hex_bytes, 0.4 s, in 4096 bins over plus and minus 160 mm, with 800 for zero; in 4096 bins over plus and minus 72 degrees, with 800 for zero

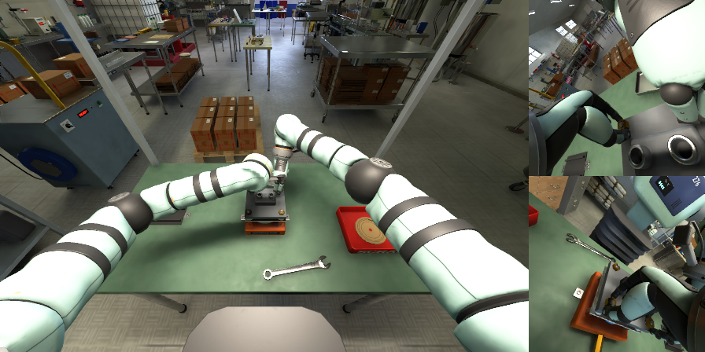R 55 476 386, 1 100 0, -31 0 -95, 8, tips 13 24 105, 13 53 105, 5 36 62. L -50 477 387, 0 100 0, 40 0 -92, 7, tips 13 -26 104, 13 -53 106, 5 -37 62. Base. Head 0 42. Camera 598, 0 73 69, 100 0 0

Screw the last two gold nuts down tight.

8007FF7FF802800911FFF80F8E87CA81C7737C98017FF7E38097F57FC7FE7FF8FCFFF80C7787CF81E8AA7BF8018007DA800800800800800
